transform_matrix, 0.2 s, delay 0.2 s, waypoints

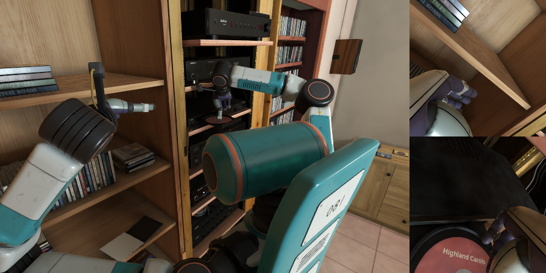R 512 -261 458, -4 -4 -100, 80 -59 -1, 26, tips 16 17 107, 16 79 105, 7 36 87, -8 31 77, -18 32 68. L 326 164 614, 42 -90 -14, -90 -43 7, 93, tips 15 10 122, 21 -103 119, 4 -105 123, -13 -106 119, -28 -102 98. Camera -184 314 740, 75 -54 -38, -59 -81 -1
right matrix: 0.592 0.805 -0.045 0.512 0.804 -0.593 -0.037 -0.261 -0.056 -0.014 -0.998 0.458; gripper: 0.026; thumb: 0.016 0.017 0.107; index: 0.016 0.079 0.105; middle: 0.007 0.036 0.087; ring: -0.008 0.031 0.077; little: -0.018 0.032 0.068
left matrix: 0.124 -0.899 0.421 0.326 -0.093 -0.433 -0.897 0.164 0.988 0.072 -0.138 0.614; gripper: 0.093; thumb: 0.015 0.010 0.122; index: 0.021 -0.103 0.119; middle: 0.004 -0.105 0.123; ring: -0.013 -0.106 0.119; little: -0.028 -0.102 0.098

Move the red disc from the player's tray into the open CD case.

right matrix: 0.585 0.810 -0.039 0.510 0.810 -0.586 -0.031 -0.259 -0.048 -0.013 -0.999 0.457; middle: 0.007 0.036 0.086; little: -0.018 0.033 0.071
left matrix: 0.125 -0.899 0.421 0.327 -0.094 -0.433 -0.897 0.164 0.988 0.072 -0.138 0.614
